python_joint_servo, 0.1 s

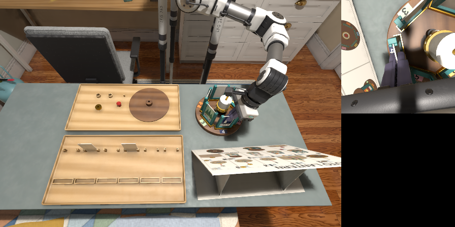R joints -93 79 86 105 87 90 61, 629 273 916, 8 -23 -97, -95 -30 0, 1. Torso joints 680. Base. Camera 1018 111 1509, -50 -11 -86, -25 97 2
arm.servo_j([-1.630, 1.384, 1.497, 1.828, 1.515, 1.568, 1.067])
arm.gripper.move(0.001)
torso.move(0.680)
base.move(0.000, 0.000, 0.000)

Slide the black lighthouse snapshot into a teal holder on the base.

arm.servo_j([-1.631, 1.383, 1.498, 1.829, 1.517, 1.567, 1.067])
arm.gripper.move(0.014)
